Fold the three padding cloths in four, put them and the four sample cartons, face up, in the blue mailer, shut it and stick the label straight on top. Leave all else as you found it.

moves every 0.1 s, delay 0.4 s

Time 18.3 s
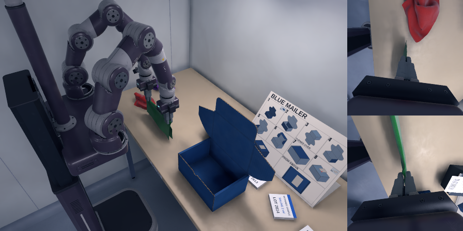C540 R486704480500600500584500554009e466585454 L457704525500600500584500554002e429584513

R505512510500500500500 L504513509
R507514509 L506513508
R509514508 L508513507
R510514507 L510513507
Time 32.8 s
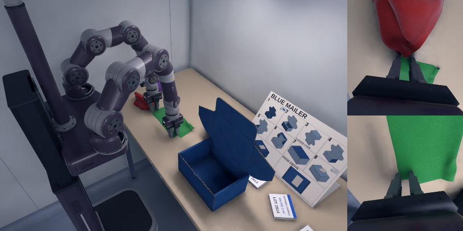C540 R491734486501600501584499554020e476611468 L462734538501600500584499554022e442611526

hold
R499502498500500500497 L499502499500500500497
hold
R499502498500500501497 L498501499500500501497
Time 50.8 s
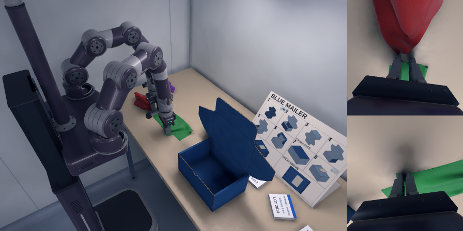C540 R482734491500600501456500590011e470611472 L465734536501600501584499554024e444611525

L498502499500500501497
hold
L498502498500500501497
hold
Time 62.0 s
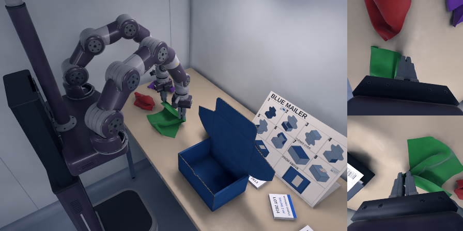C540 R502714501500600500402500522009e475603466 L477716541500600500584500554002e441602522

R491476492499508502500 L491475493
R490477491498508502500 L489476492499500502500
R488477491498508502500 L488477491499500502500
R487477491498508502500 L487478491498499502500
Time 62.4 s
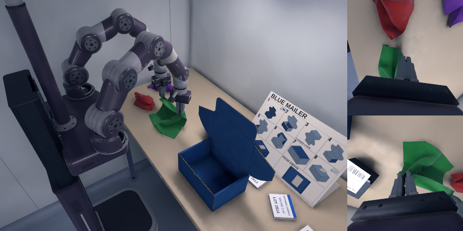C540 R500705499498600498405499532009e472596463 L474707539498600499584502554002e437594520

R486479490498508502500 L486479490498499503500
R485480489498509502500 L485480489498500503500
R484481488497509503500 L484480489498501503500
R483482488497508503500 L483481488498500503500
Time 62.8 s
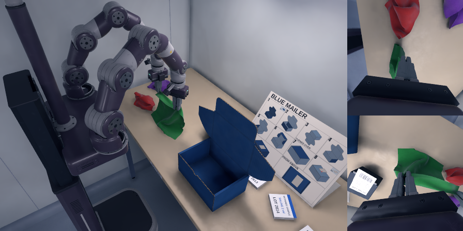C540 R495695496496600497410497543009e468588459 L469696536496600497584505554002e432586517

R482483487497507503500 L483483487498500503500
R481483487496507503500 L482484487498500504500
R481485486496508503500 L481485486497500504500
R480487486497508503500 L480486486497500503500
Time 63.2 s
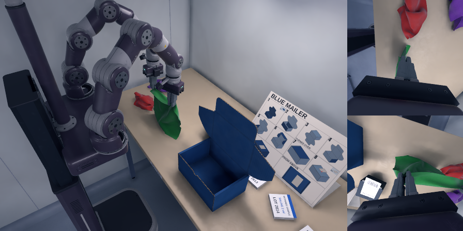C540 R489686492492600495417496555009e463582454 L463688532492600495584509554002e425580514

R479489485497507502500 L479489485498501503500
R478491484497507502500 L478492484498501504500
R478494484497506503500 L477495484498500504500
R478497484497505503500 L477497484497500503500
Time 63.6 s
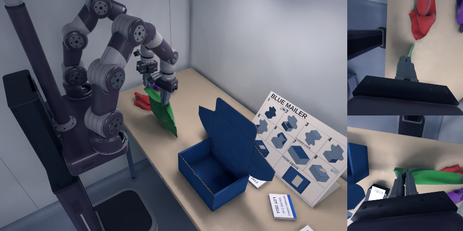C540 R481679486487599492424496564009e459576449 L455681526488599492583515554002e419574510

R478499484497503503500 L478499485497500503500
R477500485497502503500 L478499485498500503500
R477500485498502503500 L477499484499500503500
R477500484498502502500 L477500484498500503500
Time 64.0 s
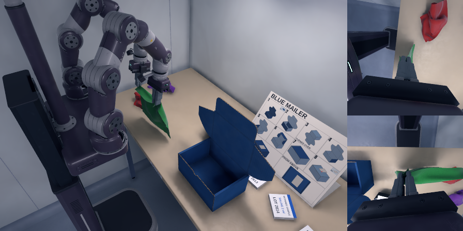C540 R471675480483598489431496572010e454572444 L445677520483598489582520553002e412571506

R478499483498502502500 L477500484498500503500
R478500483498502503500 L477500484498500503500
R478501484497502503500 L477501484498500503500
R478502485497502503500 L478502485497500504500
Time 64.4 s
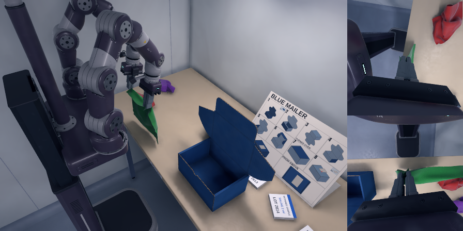C540 R462675474479597486434496575010e450570440 L436677515480597486581524553002e407569503

R483507488496502505500 L483507488496500506500
R489514492494502508500 L489514492495500507500
R495520496494501508500 L495520496495500507500
R499524499496500506500 L499523499496500506500
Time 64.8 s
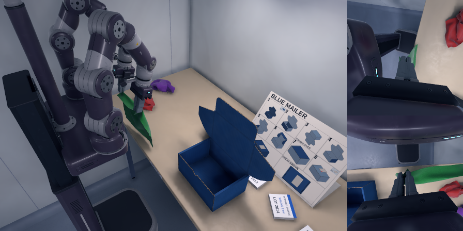C540 R451676467475595484437497577010e446569436 L425678507475596484580530552002e402567501

R500525500497500505500 L500524500497500505500
R499525499498500504500 L499525499497500504500
R498524498498500504500 L498525498497500503500
R498524498498500504500 L498524498498500503500
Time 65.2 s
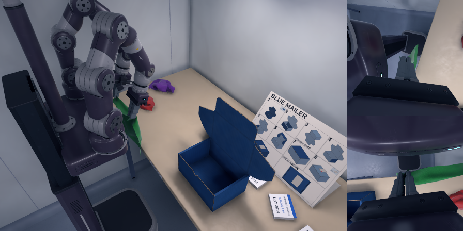C540 R445682463465591477439497579010e449572442 L419684504466591478577541549002e410571504

R500524499498500503500 L499524499498500503500
R501524500498500503500 L501524500498500503500
R501524501498500503500 L502524501498500503500
R501524501498501502500 L501523501498500503500
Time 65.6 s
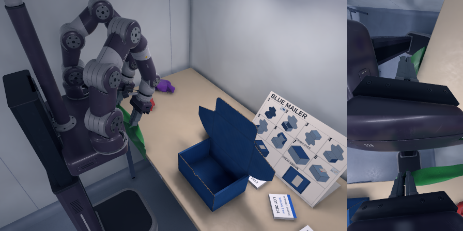C540 R445693463459587473439495579010e456581453 L419695504459587473573549547002e423580510

R501519500499501502500 L501518500
R501513500 L501513500499500501500
R500506499500500500500 L500506499
hold
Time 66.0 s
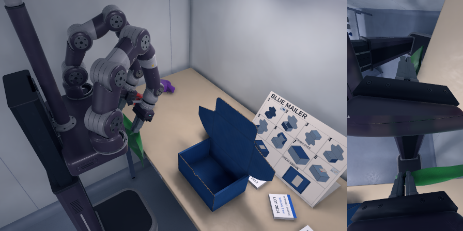C540 R446704464454583470439495579010e461591462 L420707504454583470570555545002e433591515

L499499499
hold
hold
R500500500
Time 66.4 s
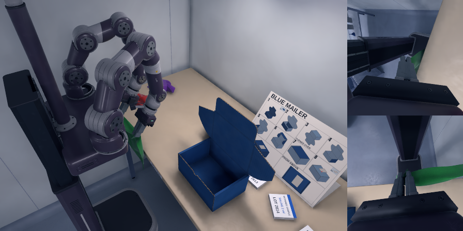C540 R446711464452582469440495580010e464598465 L421713504452582468569558544002e437598517

hold
hold
hold
R501502500 L501502501
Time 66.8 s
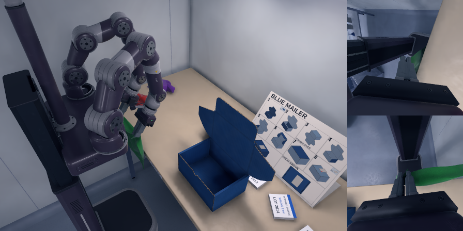C540 R446711464452582469440495580010e464598465 L420713504452582469569558544002e437598517

R504506502 L504505502
R507510505 L507509504
R509513507 L509511506501499500500
R510513507 L510510507
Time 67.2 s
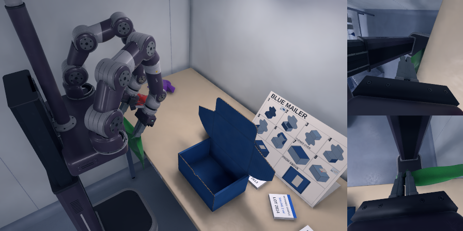C540 R446711464452582469440495580010e464598465 L420713504452582469569558544002e437598517

R511511508 L511509508
R512508509501500498500 L512508509501500498500
R514506509502500497500 L514506509502500497500
R515505510502500497500 L515505510502500497500
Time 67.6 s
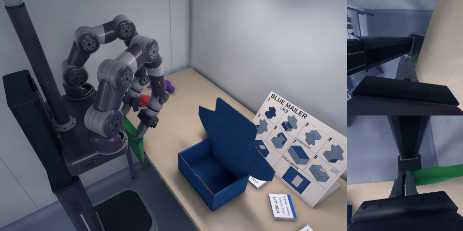C540 R449715466451582469440495580010e467603467 L424717506451582469568558545002e439602519

R515504510502500497500 L515504510502500497500
R515504510503500497500 L515503510503500497500
R515503510503500497500 L515503510503500497500
R515502510502500496500 L515502510502500497500
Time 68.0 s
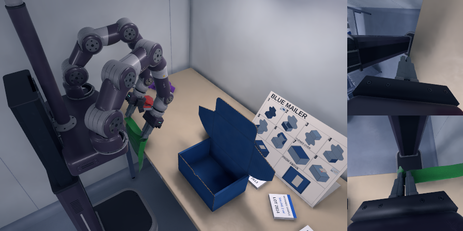C540 R455719470453583470440495580010e470607469 L429720510453583469569556545002e441606521

R516501511502500496500 L516501510502500497500
R516501511502500497500 L516501511502501496500
R516501510502500497500 L516501511503501496500
R515500510503500496500 L516500510503500496500
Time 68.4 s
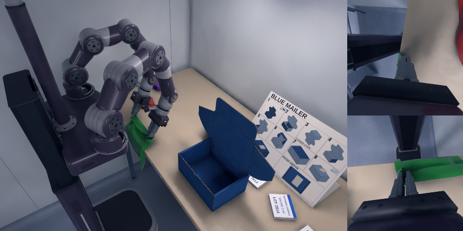C540 R463721475456586472439495579010e473609469 L437722515457586472572551547002e442607522

R515500510503500495500 L516499510503500496500
R516499511503500495500 L516499510503500495500
R516499511503500496500 L515499510503500495500
R516499510503500496500 L516499511503500496500
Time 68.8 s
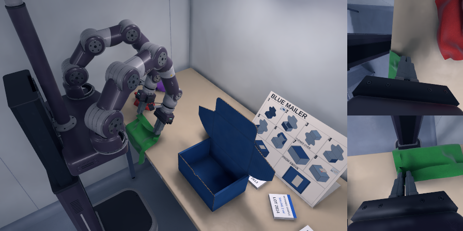C540 R470722480461588475439496579010e474610469 L444723520461589475575546548002e443608522

R516498510503500495500 L516499511503500496500
R516498511503500495500 L516498511503500495500
R516498511503500495500 L515497511503500496500
R515497511503500496500 L516497510503500496500
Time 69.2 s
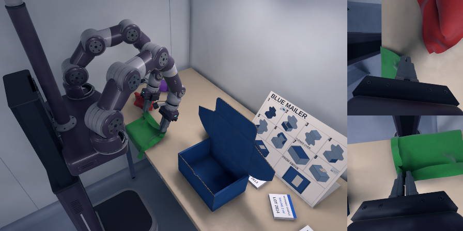C540 R477722484466591478439496579010e476610469 L451723524466592478577540550002e443608523

R515496510503500496500 L515497510503500496500
R512497508503500496500 L513497508503500496500
R508497505502500497500 L508497505502499497500
R504498502 L504498502
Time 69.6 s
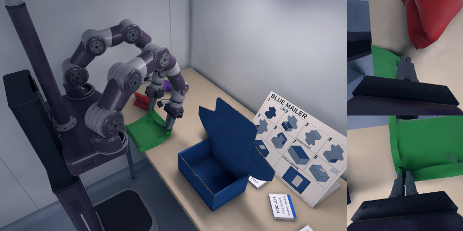C540 R485722490473595482439497579010e477610469 L459722530473595483579532551002e444608524

hold
hold
L499499499
hold
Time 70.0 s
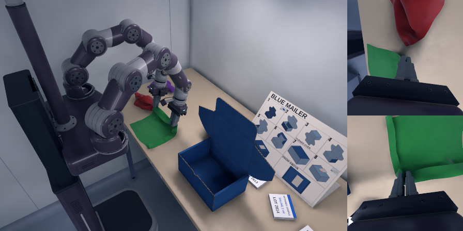C540 R491720493478596486439498579010e477610468 L465721533478596486581526553002e444608524

hold
R502500501501498500500 L500501500
R504502502502496499500 L502503501
R508504504503494498500 L504505502
R510506505504492497500 L504507502500501499500
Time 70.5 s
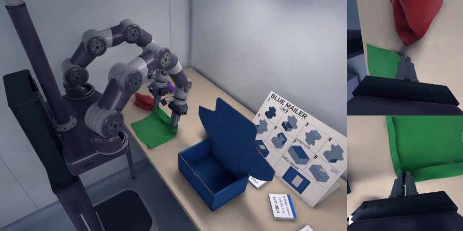C540 R491720494478597486439498579010e477610468 L465721534478597486581526553002e444608524

R511507506504491497500 L504508502
R511507506504491497500 L504507502
R511507506504491497500 L505506502501500500500
R511507505505491497500 L504507502
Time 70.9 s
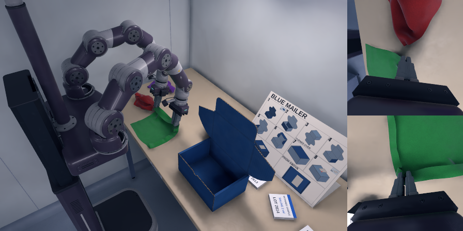C540 R493721494480597487435497576010e478611469 L466722534478596486581526553002e445610524

R511507505505493496500 L504507502
R510508505505494495500 L504506502
R510508505505495494500 L503505502
R510508505505495493500 L503505502
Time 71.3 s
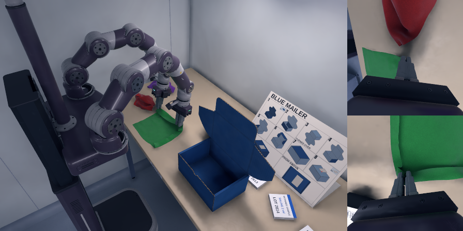C540 R499725498486599490424496565009e479615469 L468726535478597486581526552002e446614525

R508507504504496494500 L502504502
R506505502503497496500 L502503501
R503502501
hold
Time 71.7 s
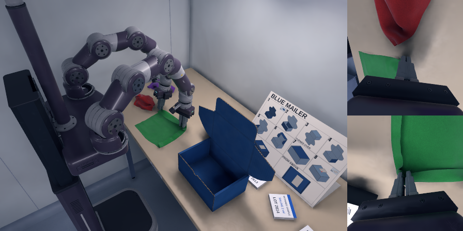C540 R504729500493600496418497557009e480617469 L470730537478597486581526552002e447617526

hold
hold
R500499499500500500540
hold
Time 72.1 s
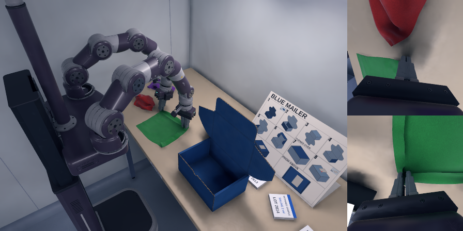C540 R507732501500600500415500553009e480618469 L472731537478597486581526552002e448619526

hold
hold
hold
hold
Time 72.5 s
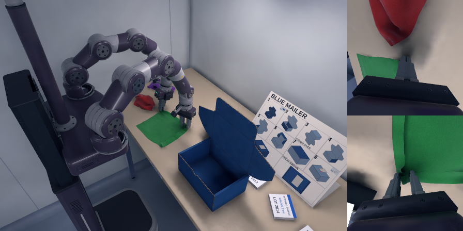C540 R507732501500600500415500553043e480618469 L472731537478597486581526552002e448619526

R500493499500502500500
R501486499500504500500
R501480498500506499500
R501475496500508499500
R500472495500510500500
R498473493500513501500
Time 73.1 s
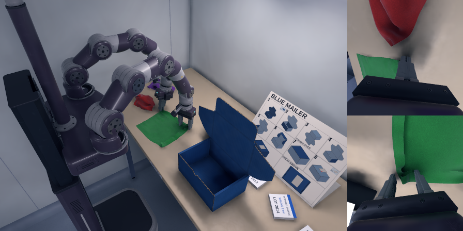C540 R507731501500600500416500554049e480618469 L472731537478597486581526552002e448619526

R495474491499514501500
R492475490499513500500
R490476488500512500500
R489478487500511500500
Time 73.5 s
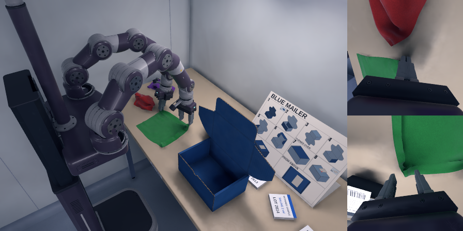C540 R508720500501600501423500564049e479609466 L471731537478597486581526552002e448619526

R491483489499509500500
R493489492499507501500
R495494495
hold
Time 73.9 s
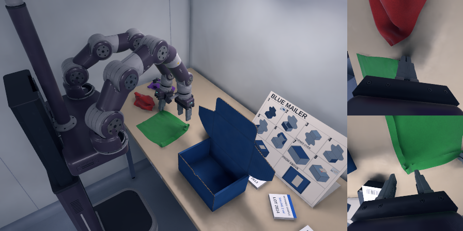C540 R505709496501600501437500578049e475599462 L472731537478597486581526552002e448619526

R499499499500500500500
hold
L499499499500500500528
hold
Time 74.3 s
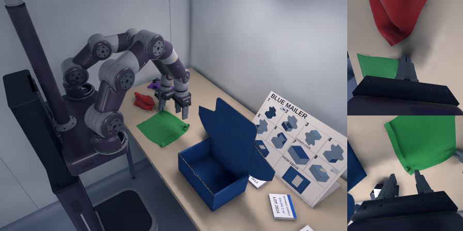C540 R501704493500600500446500584049e473594459 L472731537478597486581526552002e448619526

hold
hold
hold
hold
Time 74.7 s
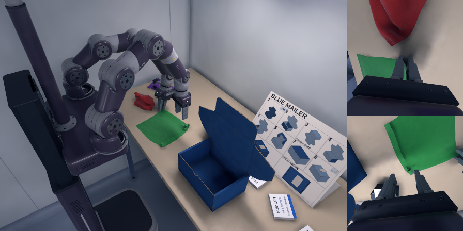C540 R501704493500600500446500584049e472593459 L471731537478597486581526552028e448619526

R498501499500503500500 L500497500
R496502499500507500500 L500494501500500499500
R494503498500511500500 L500491502
R492504497500514500500 L500489501501500499500
R490506496500516500500 L501489501
R491506496500516499500 L501490501501500499500
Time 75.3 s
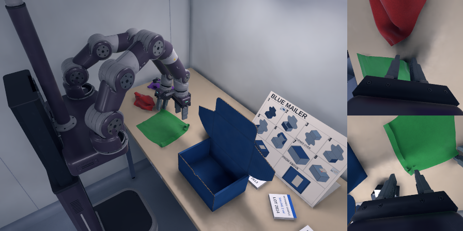C540 R501704493500600500448500585049e472594459 L472731537478597486581526552030e448619526

R491506496500515500500 L500492500
R491506496501515500500 L500492500500500499500
R491506496500516500500 L500493500501500498500
R490506496500516500500 L500495500
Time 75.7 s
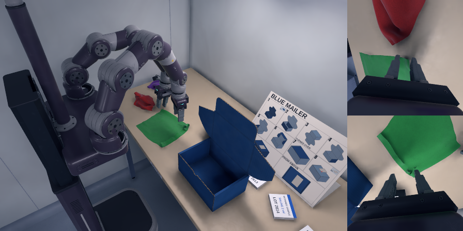C540 R498707492500600500466500594049e472594459 L472727538480597487582524553030e447616526

R490507495500515500500 L499497499501500499500
R490507495500515500500 L498498498501499498500
R490506494500515500500 L496499494502498497500
R489506494501515500500 L493499490503498497500
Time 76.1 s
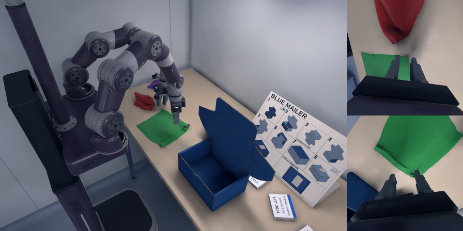C540 R494710491500600500493500600049e470595460 L472723539482598488582521553030e446613526

R488507493501516500500 L489499485503498497500
R488507493500516500500 L486499482502498497500
R488507493500515500500 L484499480502498497500
R488508493500515500500 L483500478503497496500
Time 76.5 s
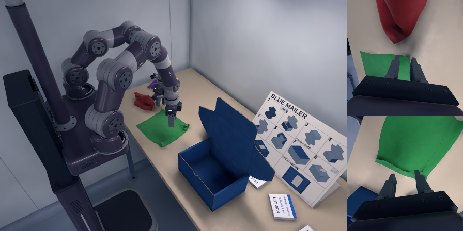C540 R490714489500600500517500599049e469596461 L471723537486599490582517555030e445610525

R488508494500516500500 L482500476503497496500
R489508494500516500500 L481500476502498497500
R490509493500515500500 L481500477502498497500
R490510494500515500500 L482500478502498497500
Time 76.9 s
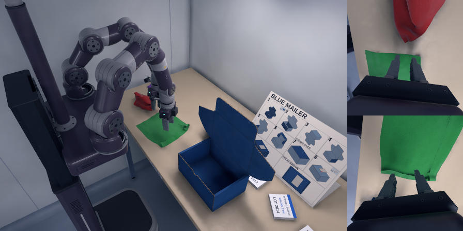C540 R484717486500600500540500592049e468597462 L465723530491599494581511558030e442605520

R491511494500515500500 L483500480502497497500
R492513494500514500500 L484503483502497498500
R493516496501508499500 L486512485501499499500
R495518496e500508503 L488520488e514516497
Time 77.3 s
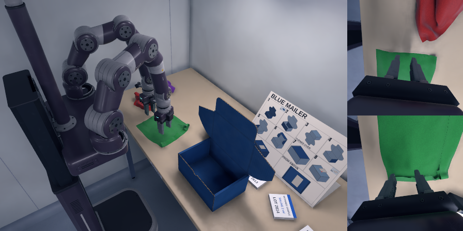C540 R480722484500600500561500579049e467599463 L457724519497600498579504562030e440600514

R497516497500500500500e504513509 L491519491e514517500
R498511498 L494514494
R498505499 L497507497
hold
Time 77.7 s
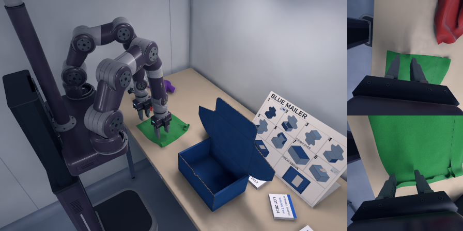C540 R476729482500600500573500568049e466603466 L450728512500600500577500564030e440601510

L498499499
hold
hold
hold
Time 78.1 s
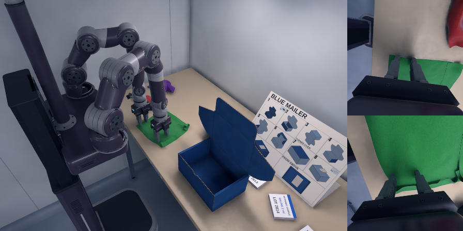C540 R476733481500600500573500568049e468608469 L448733511500600499577500564030e444607509

R500500500
hold
R500499500
hold
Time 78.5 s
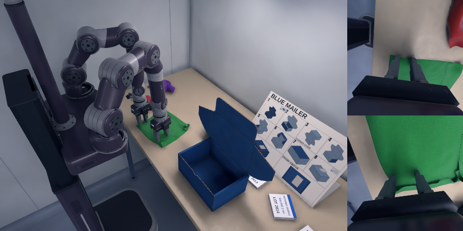C540 R476733481500600500573500568049e468608468 L448733510500600499577500564030e444607509

hold
hold
L500499500500500500518
hold
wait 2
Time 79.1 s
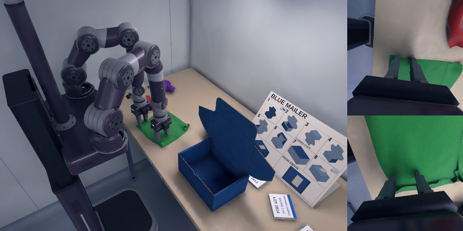C540 R476733482500600500573500568049e468608469 L448733510500600499577500564030e444607509

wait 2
L499500499
L499501499
L499501499
L499501499
L500501499
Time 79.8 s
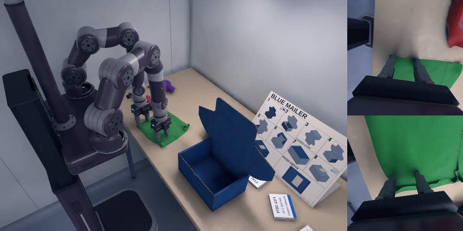C540 R476733482500600500573500568049e468608469 L448733511500600499577500564048e444607510

L500502500
hold
hold
hold
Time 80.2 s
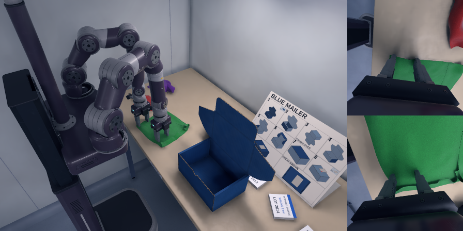C540 R476733482500600500573500568049e468608469 L448734510500600499577500564048e444607510

R502500498
R505501495 L499502499
R508501492
R510500490
R510500489 L499501499500500500500
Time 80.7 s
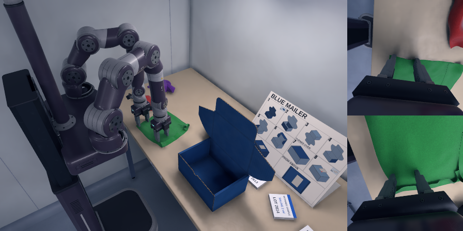C540 R476733482500600500573500568049e468608469 L448734511500600500577500564048e444607510

R510499489
R510499489500500500497
R510499489 L499502500
R510499488
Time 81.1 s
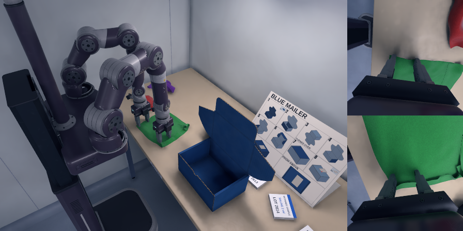C540 R480734478500600500573500568049e471608467 L448734510500600500577500564048e444607509

R510499488
R510500489 L499501500
R510500489
R510499489
